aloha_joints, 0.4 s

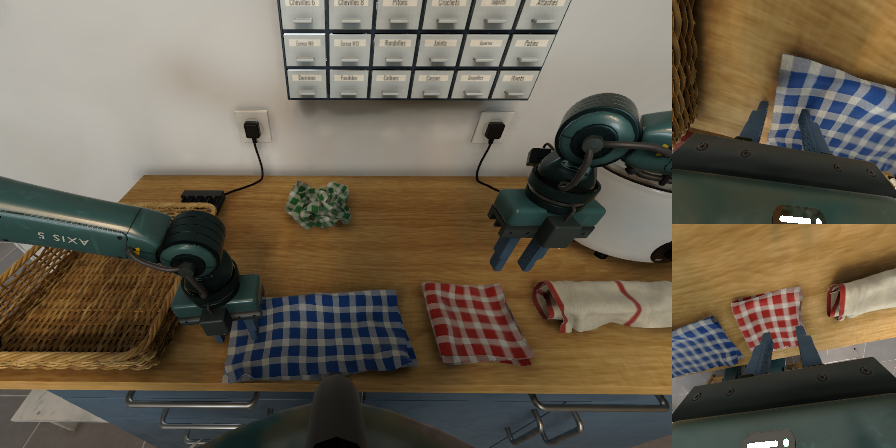R joints 111 63 -108 117 -81 86 -126, 398 -268 1025, 0 0 -100, -1 -100 0, 33. L joints 105 43 -123 127 -95 65 -92, 341 163 913, 0 0 -100, 10 -99 0, 44. Torso joints 424. Base. Head 0 42. Camera 112 0 1359, 74 0 -67, 0 -100 0
[1.829, 0.755, -2.155, 2.213, -1.659, 1.132, -1.614, 0.40, 1.940, 1.092, -1.892, 2.049, -1.421, 1.500, -2.208, 0.30, 0.424, 0.000, 0.000, 0.000, 0.001, 0.733]

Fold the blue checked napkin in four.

[1.824, 0.741, -2.154, 2.210, -1.665, 1.134, -1.596, 0.36, 1.940, 1.091, -1.892, 2.048, -1.420, 1.501, -2.209, 0.30, 0.424, 0.000, 0.000, 0.000, 0.001, 0.733]
